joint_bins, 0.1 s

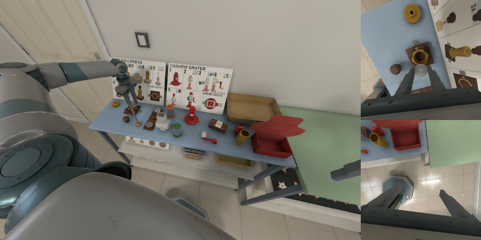R joints 88 72 -66 132 -76 106 -118, 416 -369 282, 0 0 -100, 0 -100 0, 128. L joints 87 80 -101 92 90 -75 108, 507 614 75, 0 -1 -100, 100 9 0, 43. Torso joints 737. Base. Head 29 50. Camera 122 38 638, 56 31 -77, 48 -88 0

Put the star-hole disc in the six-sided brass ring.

128 128 128 128 128 128 128 255 125 127 128 124 129 132 130 66 128 128 128 128 128 128
